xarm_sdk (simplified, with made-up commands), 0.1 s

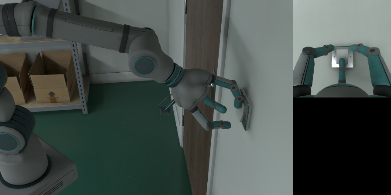R 390 -530 1187, 52 -58 -63, 86 34 39, 52, tips 0 -38 179, 33 19 179, -27 15 176. Camera -325 -902 1809, 59 56 -59, 66 -75 -4
arm.set_servo_cartesian([390.4, -529.7, 1186.6, 148.5, 42.3, 89.5])
arm.set_gripper_position(240)
arm.move_thumb(0.0, -38.5, 178.8)
arm.move_index(32.6, 19.0, 179.0)
arm.move_middle(-27.3, 15.5, 176.4)

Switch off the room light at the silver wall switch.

arm.set_servo_cartesian([383.8, -515.1, 1183.2, 148.9, 41.9, 89.7])
arm.set_gripper_position(284)
arm.move_index(32.9, 19.2, 179.2)
arm.move_middle(-39.3, 23.5, 181.4)
